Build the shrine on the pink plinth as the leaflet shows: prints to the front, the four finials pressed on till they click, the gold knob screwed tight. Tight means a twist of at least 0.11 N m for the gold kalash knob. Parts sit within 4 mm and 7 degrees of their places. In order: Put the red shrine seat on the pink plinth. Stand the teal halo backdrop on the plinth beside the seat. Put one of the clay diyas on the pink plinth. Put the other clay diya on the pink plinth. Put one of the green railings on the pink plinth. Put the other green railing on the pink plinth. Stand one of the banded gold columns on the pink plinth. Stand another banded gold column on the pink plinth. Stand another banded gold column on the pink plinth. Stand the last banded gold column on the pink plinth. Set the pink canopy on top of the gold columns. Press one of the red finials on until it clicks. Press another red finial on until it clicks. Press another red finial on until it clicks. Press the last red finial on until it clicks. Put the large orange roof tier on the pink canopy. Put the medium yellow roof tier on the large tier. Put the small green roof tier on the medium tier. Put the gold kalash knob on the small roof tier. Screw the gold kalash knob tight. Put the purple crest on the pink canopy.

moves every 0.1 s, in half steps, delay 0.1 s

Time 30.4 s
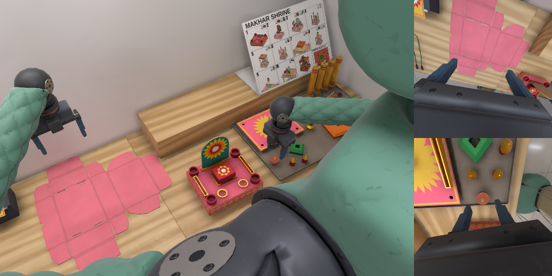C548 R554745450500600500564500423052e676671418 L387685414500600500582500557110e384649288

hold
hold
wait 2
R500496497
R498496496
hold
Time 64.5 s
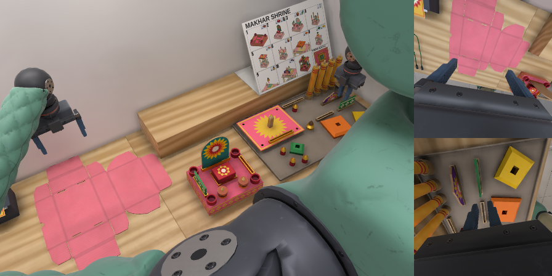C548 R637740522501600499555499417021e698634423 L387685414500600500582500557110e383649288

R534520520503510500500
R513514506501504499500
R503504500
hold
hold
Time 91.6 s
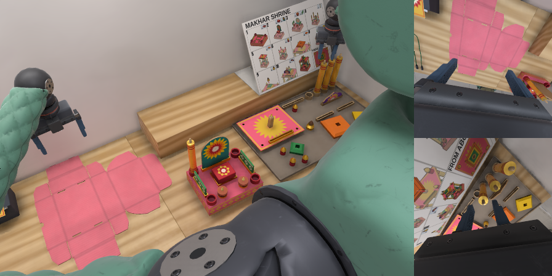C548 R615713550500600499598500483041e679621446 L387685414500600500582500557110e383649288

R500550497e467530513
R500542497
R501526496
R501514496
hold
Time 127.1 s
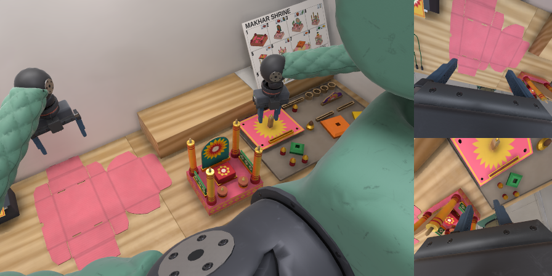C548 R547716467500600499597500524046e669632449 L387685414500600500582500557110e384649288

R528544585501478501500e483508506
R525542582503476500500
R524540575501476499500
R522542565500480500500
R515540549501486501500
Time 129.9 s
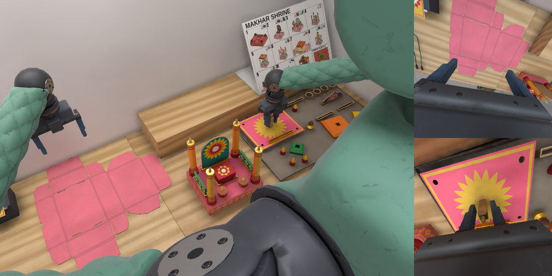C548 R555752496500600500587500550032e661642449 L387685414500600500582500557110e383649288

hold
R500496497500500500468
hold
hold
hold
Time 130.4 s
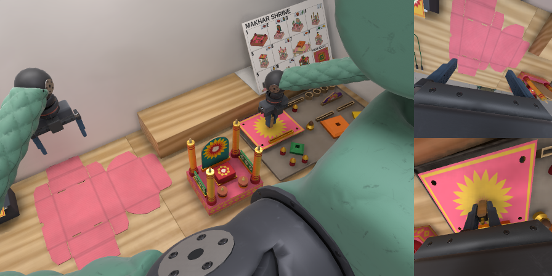C548 R556752496500600500587500550015e661642449 L387685414500600500582500557110e384649288

R500494497
R500484497
R500470497
R498444496
R497420494
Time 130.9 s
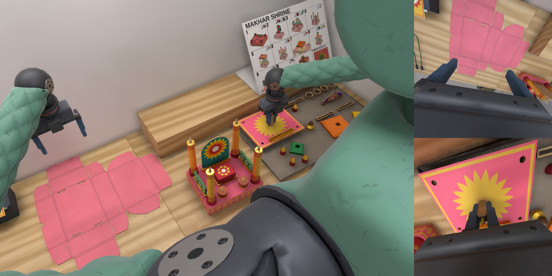C548 R555746495500600500587500550015e663640449 L387685414500600500582500557110e383649288

R495400490
R492392488
R488390484e502464513
R485394478
R480396471
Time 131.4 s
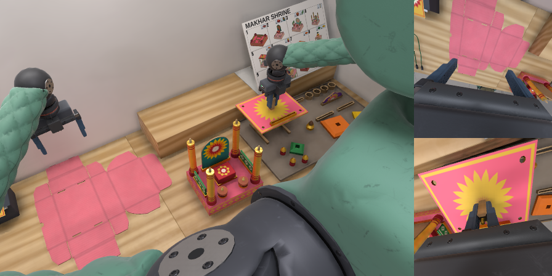C548 R553719492500600501587500550015e669629450 L387685414500600500582500557110e384649288

R474400460
R465404452
R460416442
R453426433500502500500e466498520
R448440426e454504523
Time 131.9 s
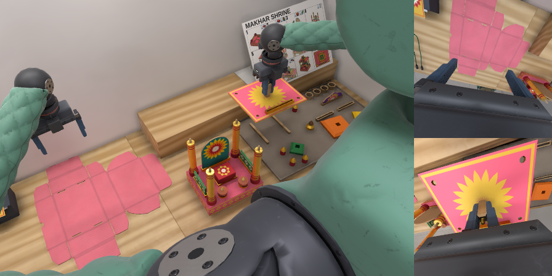C548 R545697481500600500587500549015e668625452 L387685414500600500582500557110e384649288

R442454418e446514524
R438468414
R436478413
R436486410
R437490408499502499500
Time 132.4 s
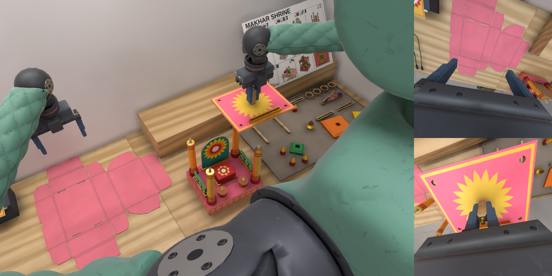C548 R527688456500600501587500549015e654629458 L386686414500600500582500557110e383649288

R437492408e416534518
R436494410e412532517
R438498411e410536513
R444510419e418540507
R453522430
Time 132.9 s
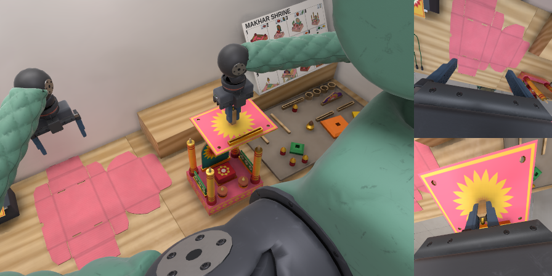C548 R511687435500600500588500548015e637636461 L386686414500600500582500557110e384649288

R472526456
R491522481
R498512493
R503502497
hold
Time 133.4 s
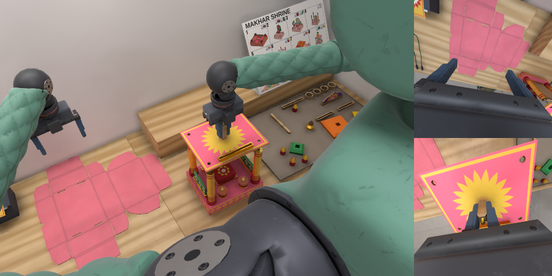C548 R505693427500600500588500548015e627643460 L386686414500600500582500557110e383649288

hold
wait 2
R506498500501502501500
hold
R506498500500500500500
hold
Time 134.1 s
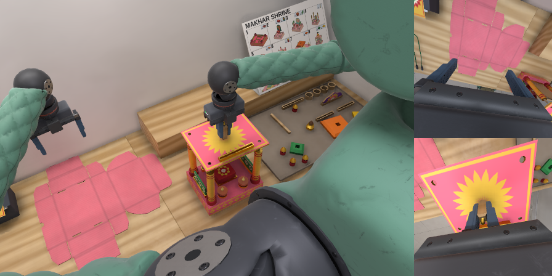C548 R506693427500600500588500547015e628643460 L386686414500600500582500557110e383649288

hold
hold
R500506497
R500514497
R501518499
R501518499500500503500
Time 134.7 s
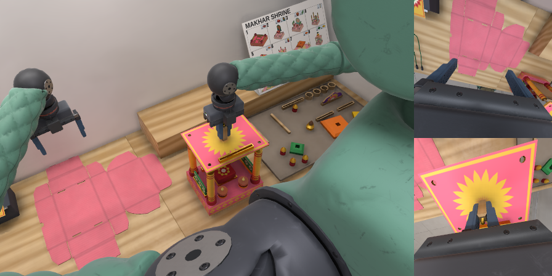C548 R505695427500600500588500547015e627644460 L386686414500600500582500557110e383649288

R503520497
R504518498
R503516500
R503514500
R501508499
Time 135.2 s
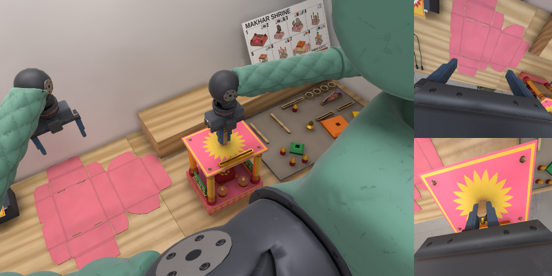C548 R506701427499600500588501547015e629647458 L386686414500600500582500557110e383649288

hold
hold
hold
R503500500500500500514
R501500499500500500513
hold
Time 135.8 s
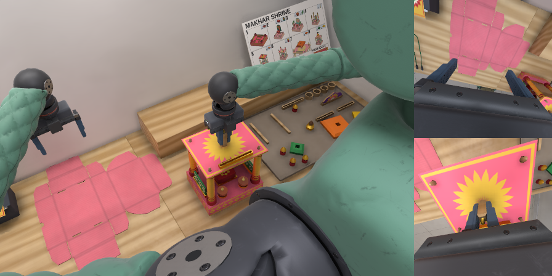C548 R506702427500600500588500547029e628647458 L386686414500600500582500557110e384649288

hold
R504492498
R504486498
R503474500
R501458499
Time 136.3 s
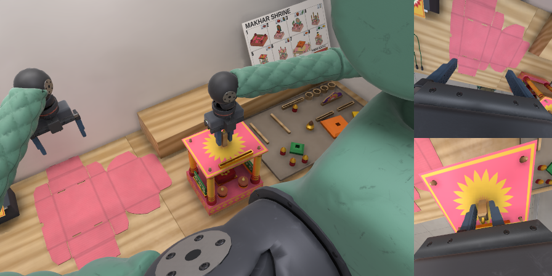C548 R506700427500600500588500547028e628646459 L386686414500600500582500557110e383649288

R501446499e488476513
R501442499
R513438506500498500500
R533436517500494500500
R557458530500490500506
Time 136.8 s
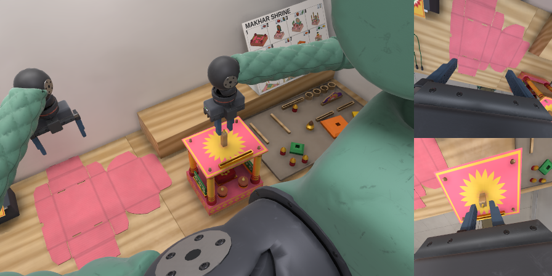C548 R507686428500600500587500548028e630638461 L386686414500600500582500557110e384649288

R577500543500488500500
R587534549500486500500
R584550547500484500500
R580556546500486500500e578482476
R574560543500486500500e570482477
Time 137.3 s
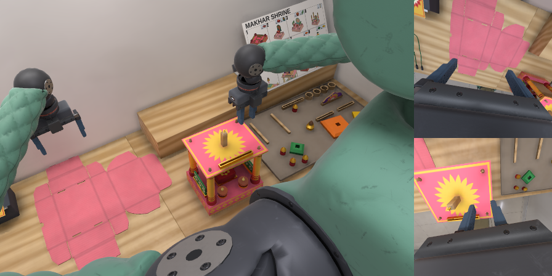C548 R525689439500600500581500558034e651633457 L387685414500600500582500557110e383649288

R576564544500486500500e564484474
R573562542500488500500
R571566540500488500500
R570572539500488500500
R565576535501488499500
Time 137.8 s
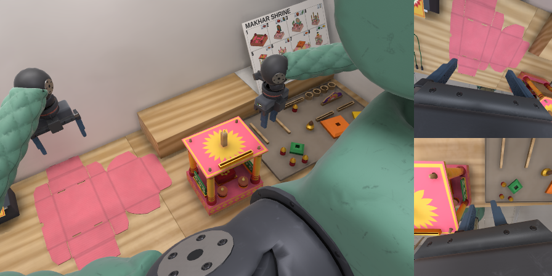C548 R545707451500600499574501568034e670628449 L386685414500600500582500557110e383649288

R560578532503488500500
R551582530501490501500
R545590525500492500500
R535590518500494500500e493524496
R525586512e482526502
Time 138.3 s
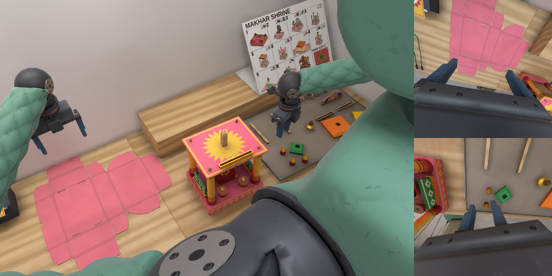C548 R562733461500600499566501575034e678630443 L387685414500600500582500557110e384649288

R514570505501498499500
R506544500
R501522499
R501506499501500501500
hold
